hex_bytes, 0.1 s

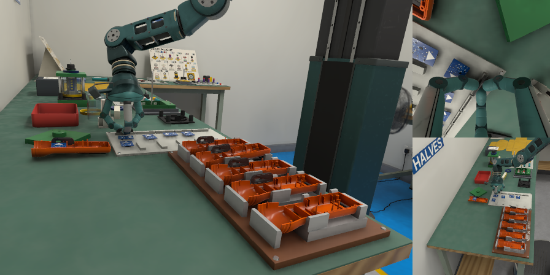R -208 219 775, -2 100 7, -41 -7 91, 6, tips 0 -14 137, 10 6 136, -7 4 133. Base. Camera 225, 2 27 96, 100 -8 0

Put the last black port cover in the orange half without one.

7FA7F1734800800800FFF800800800800800800800800800800800800
